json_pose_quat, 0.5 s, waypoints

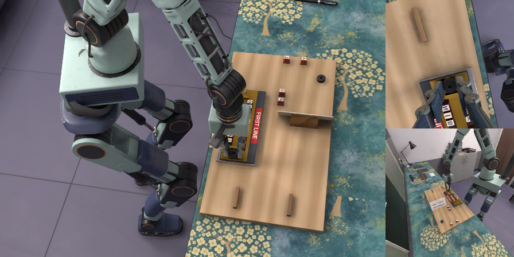R 332 -259 70, 1 0 -100, -97 25 -1, 24. Camera 319 -952 1270, -6 54 -84, 99 -5 -11
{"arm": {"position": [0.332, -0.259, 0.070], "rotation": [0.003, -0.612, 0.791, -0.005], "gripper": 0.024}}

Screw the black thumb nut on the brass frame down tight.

{"arm": {"position": [0.332, -0.259, 0.073], "rotation": [0.003, -0.613, 0.790, -0.005], "gripper": 0.039}}
